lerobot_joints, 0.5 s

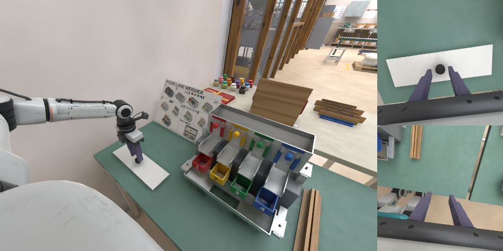R joints 93 77 -64 125 108 -113 52, 320 -334 1094, 0 0 -100, 0 -100 0, 49. L joints 106 88 -128 95 89 -68 6, 356 536 839, 0 0 -100, -2 -100 0, 46. Torso joints 393. Base. Head 38 37. Camera 139 53 1376, 63 49 -60, 61 -79 0
{"right_j1.pos": 93.4, "right_j2.pos": 77.1, "right_j3.pos": -64.5, "right_j4.pos": 125.5, "right_j5.pos": 108.2, "right_j6.pos": -112.7, "right_j7.pos": 52.2, "right_grip.pos": 38, "left_j1.pos": 105.7, "left_j2.pos": 88.1, "left_j3.pos": -128.1, "left_j4.pos": 95.0, "left_j5.pos": 88.6, "left_j6.pos": -67.7, "left_j7.pos": 5.6, "left_grip.pos": 36, "t1.pos": 392.6, "forward.pos": 0.0, "left.pos": 0.0, "turn_left.pos": 0.0, "pan.pos": 37.7, "tilt.pos": 37.1}

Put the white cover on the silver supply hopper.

{"right_j1.pos": 93.4, "right_j2.pos": 77.0, "right_j3.pos": -64.5, "right_j4.pos": 125.4, "right_j5.pos": 108.1, "right_j6.pos": -112.7, "right_j7.pos": 52.3, "right_grip.pos": 38, "left_j1.pos": 104.4, "left_j2.pos": 87.3, "left_j3.pos": -128.7, "left_j4.pos": 94.5, "left_j5.pos": 88.7, "left_j6.pos": -65.8, "left_j7.pos": 5.4, "left_grip.pos": 36, "t1.pos": 392.6, "forward.pos": 0.0, "left.pos": -0.1, "turn_left.pos": 0.0, "pan.pos": 37.7, "tilt.pos": 37.1}
